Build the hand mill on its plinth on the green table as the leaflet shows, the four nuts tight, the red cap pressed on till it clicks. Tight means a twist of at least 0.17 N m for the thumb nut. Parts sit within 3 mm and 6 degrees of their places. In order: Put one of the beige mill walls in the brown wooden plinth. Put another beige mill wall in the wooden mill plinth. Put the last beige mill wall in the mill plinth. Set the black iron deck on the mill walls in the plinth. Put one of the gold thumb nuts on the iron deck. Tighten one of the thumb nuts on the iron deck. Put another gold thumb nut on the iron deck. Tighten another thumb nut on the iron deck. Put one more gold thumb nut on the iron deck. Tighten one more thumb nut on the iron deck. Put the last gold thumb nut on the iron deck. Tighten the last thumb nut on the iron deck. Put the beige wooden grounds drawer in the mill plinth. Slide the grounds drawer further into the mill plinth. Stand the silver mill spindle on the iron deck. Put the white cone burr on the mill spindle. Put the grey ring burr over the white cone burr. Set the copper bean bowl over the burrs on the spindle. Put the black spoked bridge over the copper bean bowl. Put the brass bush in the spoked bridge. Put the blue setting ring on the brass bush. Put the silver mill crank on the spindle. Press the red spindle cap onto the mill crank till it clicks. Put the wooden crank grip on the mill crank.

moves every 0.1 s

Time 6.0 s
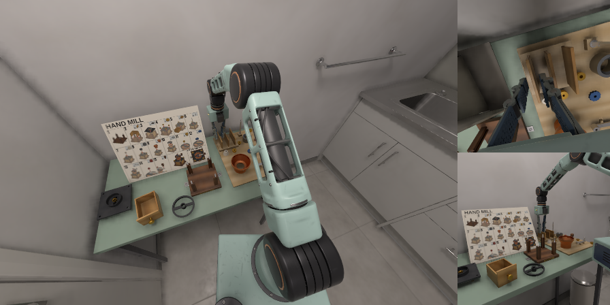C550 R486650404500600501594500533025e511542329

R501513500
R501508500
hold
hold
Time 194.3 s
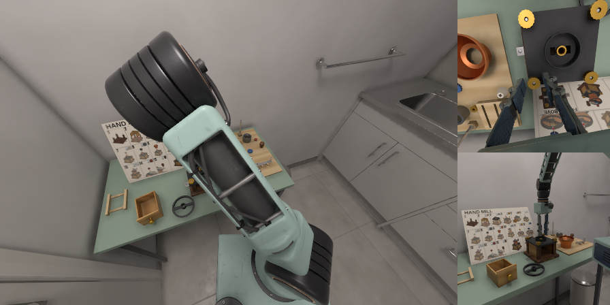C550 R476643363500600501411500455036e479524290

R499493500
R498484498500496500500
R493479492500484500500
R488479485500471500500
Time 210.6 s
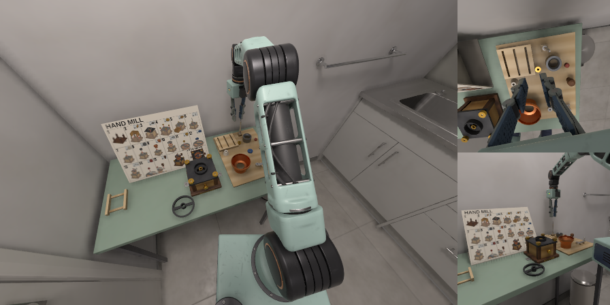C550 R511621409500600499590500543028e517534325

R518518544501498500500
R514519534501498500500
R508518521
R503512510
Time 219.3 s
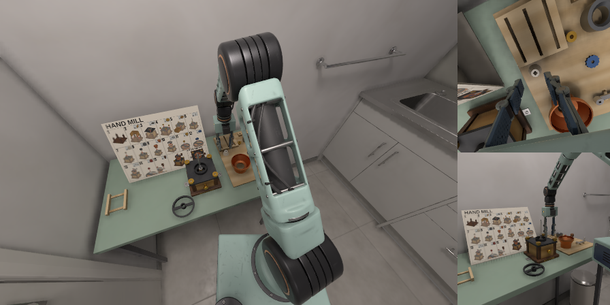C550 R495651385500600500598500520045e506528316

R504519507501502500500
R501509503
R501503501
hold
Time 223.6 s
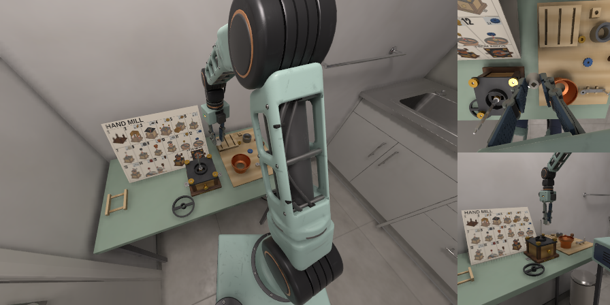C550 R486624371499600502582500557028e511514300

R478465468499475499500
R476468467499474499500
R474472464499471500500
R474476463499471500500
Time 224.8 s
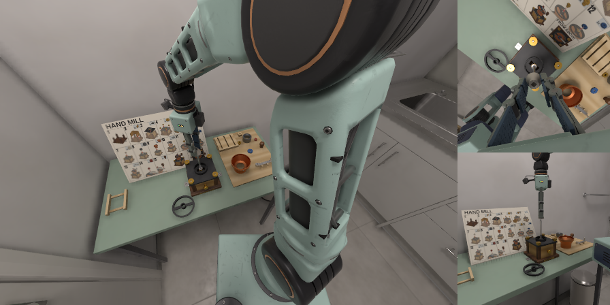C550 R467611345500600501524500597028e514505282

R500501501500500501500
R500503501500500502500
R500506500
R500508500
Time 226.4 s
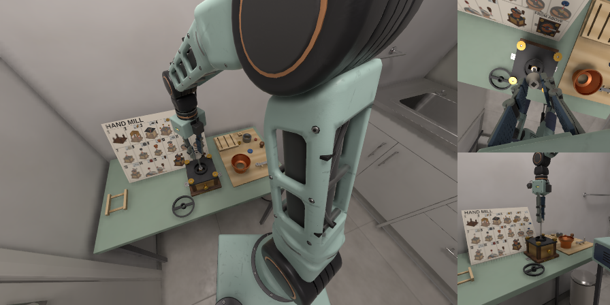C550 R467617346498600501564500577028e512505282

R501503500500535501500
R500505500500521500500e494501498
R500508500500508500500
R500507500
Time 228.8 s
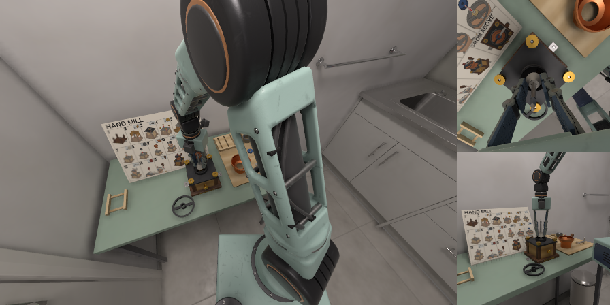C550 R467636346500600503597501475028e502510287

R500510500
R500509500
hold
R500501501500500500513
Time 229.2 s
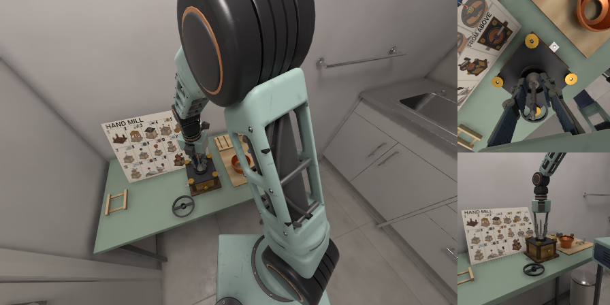C550 R467639346500600502597501475028e500511289

hold
R500501500
hold
R500499500
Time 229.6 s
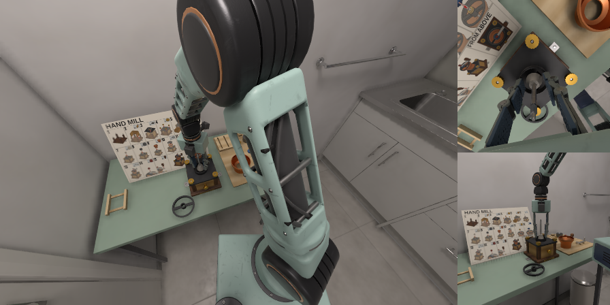C550 R467639346500600502597501475041e500511289

R500492500
R500482500
R501468500
R501456500
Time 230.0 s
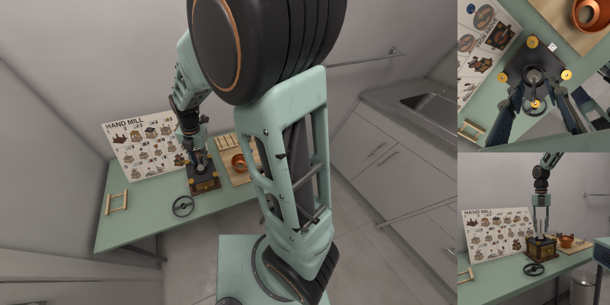C550 R467629346500600503597501475041e504509285

R502449501500498500500
R504448505500496500500
R512456514500491500500
R520468523500485499527
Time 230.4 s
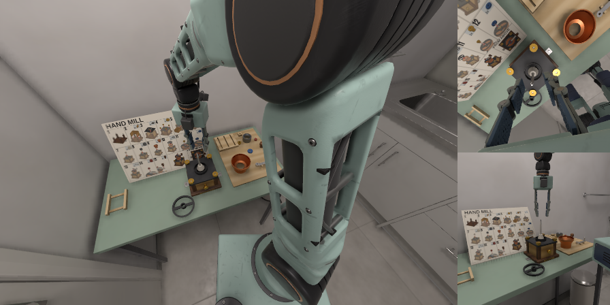C550 R470611349499600503598502482041e511505279

R529483532499479499500
R534497538499475499500
R536509542500473499500
R535515540500474499500
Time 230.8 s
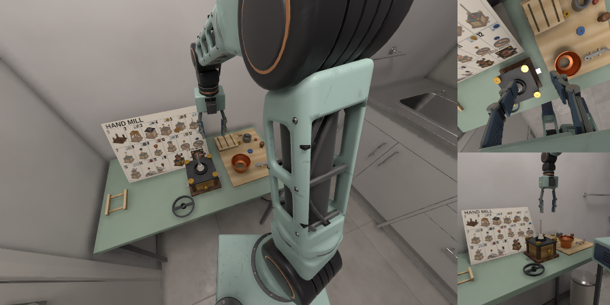C550 R485608366499600502598500522068e513507286

R534519539500474499500
R533523539501475499500e501514531
R532526537501475500500e502516531
R532528536501475500500e506519533
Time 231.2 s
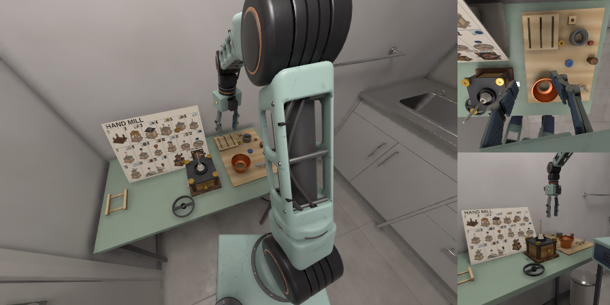C550 R500618382499600502582500557068e514513300

R532529536501477499500
R530530535501477499500
R529531534500477500500
R529533534500478500500
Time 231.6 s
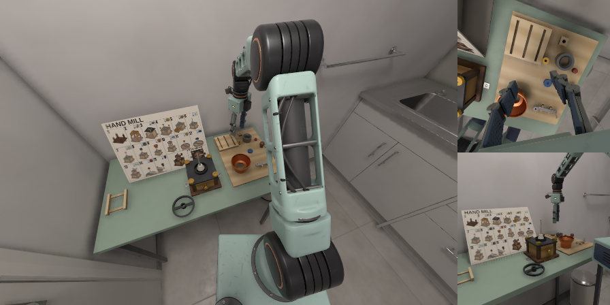C550 R513631397499600500558500581068e519524316

R529535533501479500500
R526535531501480500500
R524536529501481499500
R522536526501484499500
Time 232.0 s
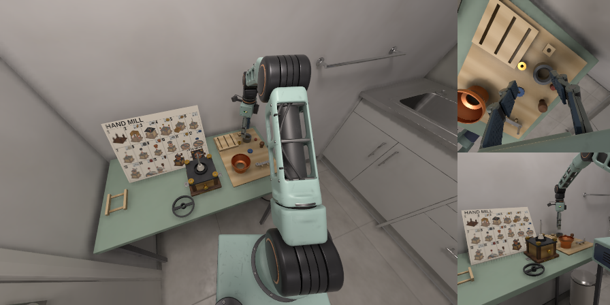C550 R524647410500600500532500595068e526539329

R514528517501489500500
R508519509501494500500
R502510504
hold
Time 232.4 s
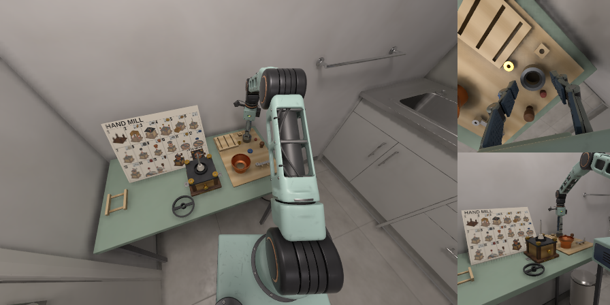C550 R528654414500600500524500597068e529547335

hold
hold
R499504499
R499509499
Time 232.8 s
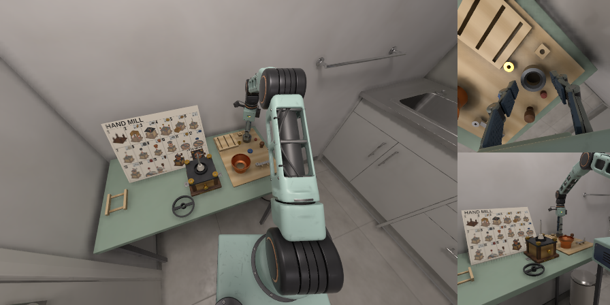C550 R528655413500600501525499597068e529547335

R499514499
R499514499
R500509499
hold
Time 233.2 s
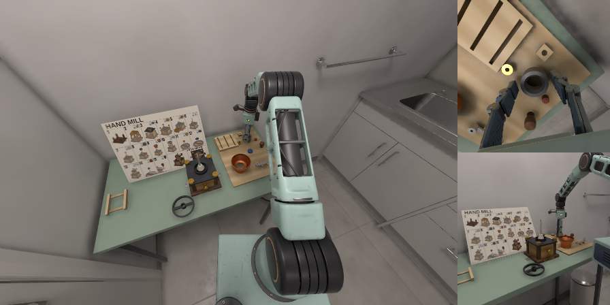C550 R527660413500600501525500597068e529549336

hold
R500500500501500500460
R500500500500500500460
R500500500500500500460
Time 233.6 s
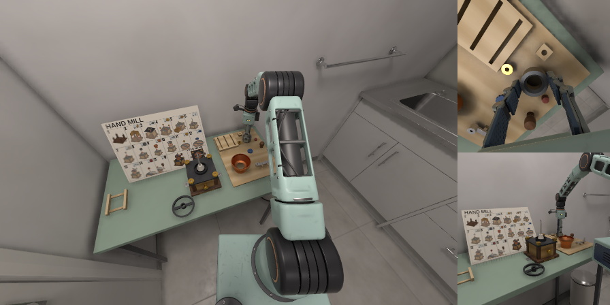C550 R528660413500600501525499597051e529549336

R500500501500500500460
R500500500500500500490
R500500500500500500490
R500500500500500500490
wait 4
R499493499
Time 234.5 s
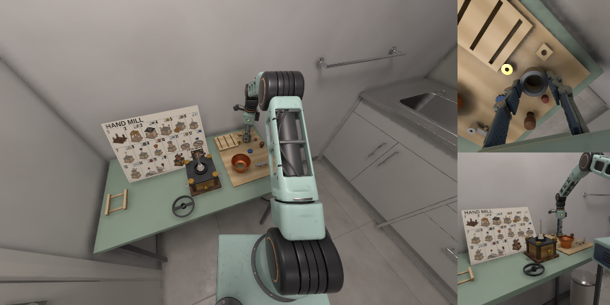C550 R528660413500600501525499597051e529549336

R497483497
R492470492
R487462485
R481457479
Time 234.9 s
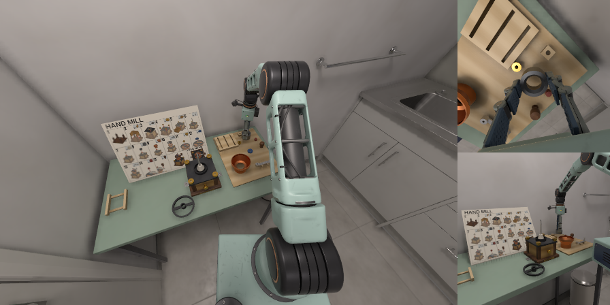C550 R524649409500600501525499597051e528540331

R478457474
R476460472
R475461471
R474462470
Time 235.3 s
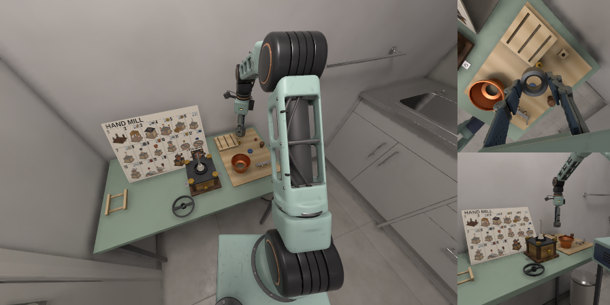C550 R514632398500600502525499597051e524526318

R473464469
R473466469
R472467468
R471468467
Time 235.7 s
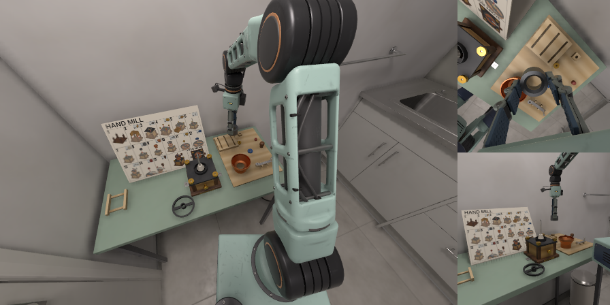C550 R504619386500600502525499597051e521515305

R470469466
R470471466
R470473466
R468476464
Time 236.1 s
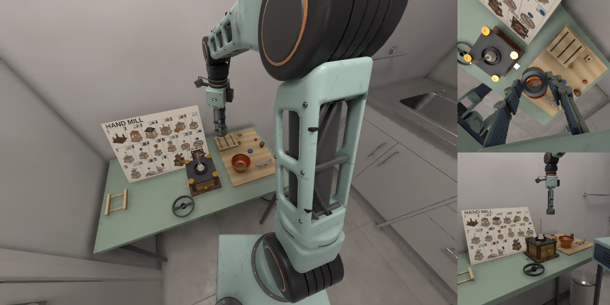C550 R489605370500600501525499597051e519508292

R467480463
R466487461
R466495462
R470508467500500501500
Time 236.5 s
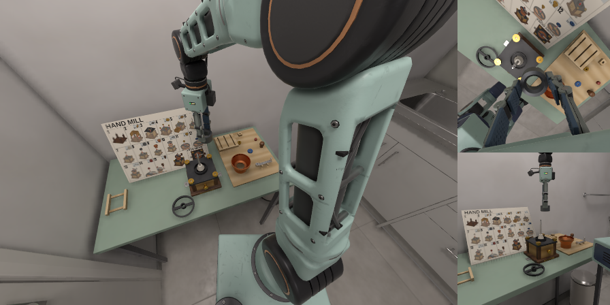C550 R474600354500600501525499597051e517504282

R476522473
R484537482
R491546491
R497548497
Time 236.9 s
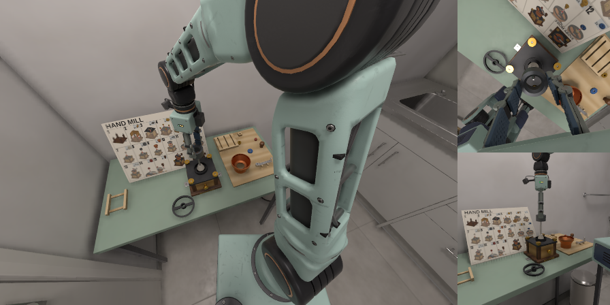C550 R467614346499600501525499597051e514505283

R499545498
R500533500
R500522500
R501509500
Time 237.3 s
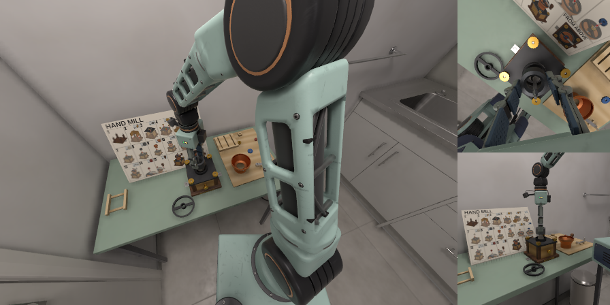C550 R466630345499600501525499597051e511509289

R501502500
hold
hold
R500500500500500499500
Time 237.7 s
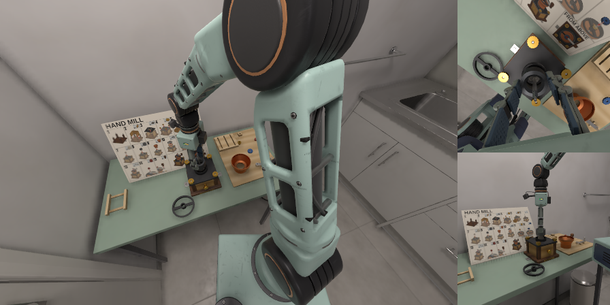C550 R466631345499600501525499597051e511509290

R501501500e495501500
R500506501
R500510500
R501512500
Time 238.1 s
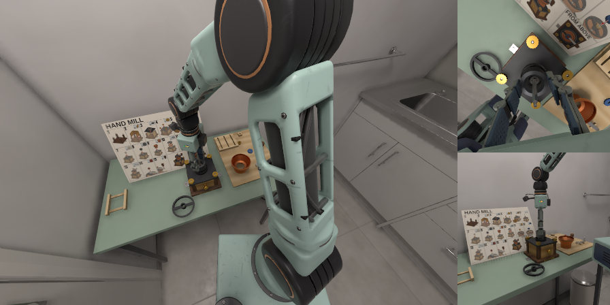C550 R466634345500600501525499597051e509510291

R501510500
R500506500
hold
hold
hold
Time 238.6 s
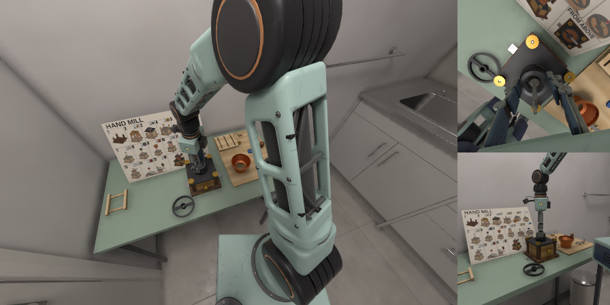C550 R466637346500600501525499597051e508511292

R500504500
R500508500500500499500
R500506500
R500502500500500500515
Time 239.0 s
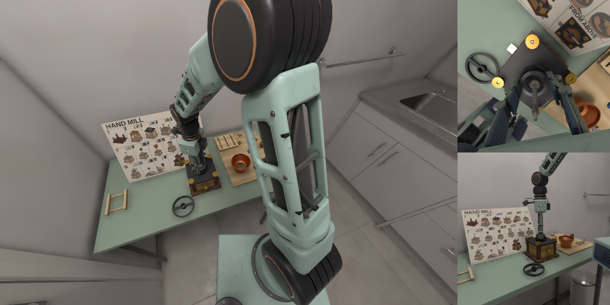C550 R466639346501600501525499597051e507512294

hold
hold
hold
R500499499
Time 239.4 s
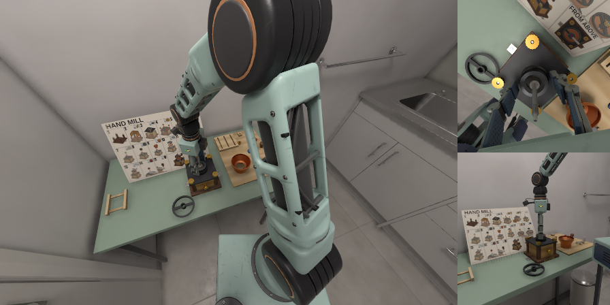C550 R466639346500600501525499597066e507512294

R501492500
R503484501
R512479504
R523481508500500500540
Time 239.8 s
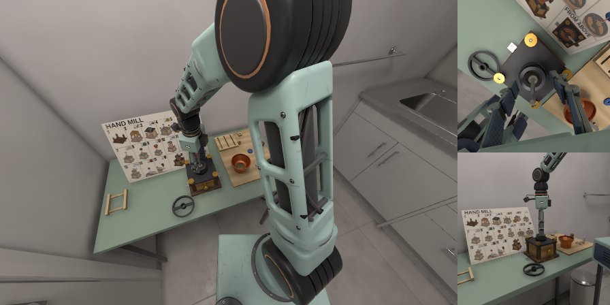C550 R469633346500600501525499597066e510509291

R536490512500500500540
R546501516499500500540
R550510517499500500540
R549516517500500500533
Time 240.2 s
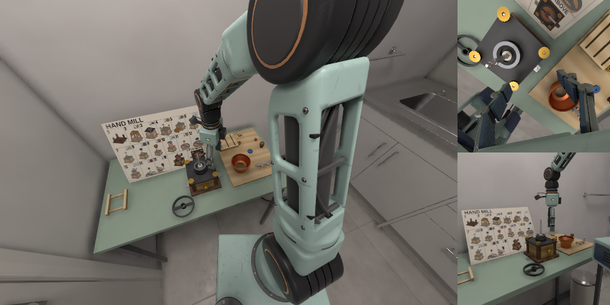C550 R487633352500600501525500597100e517508291

R548520516
R547523516
R543526515
R537526513
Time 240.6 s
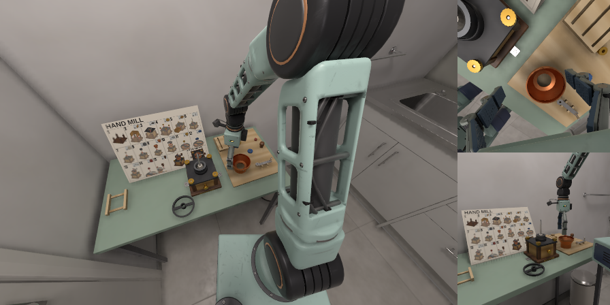C550 R507642358500600501525499597119e522511298

R526523508
R514517505
R506509502
hold
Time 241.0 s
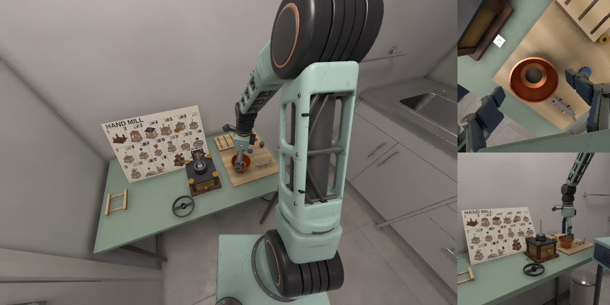C550 R514650361500600501525499597119e525514304

hold
hold
R499505500
R500510500
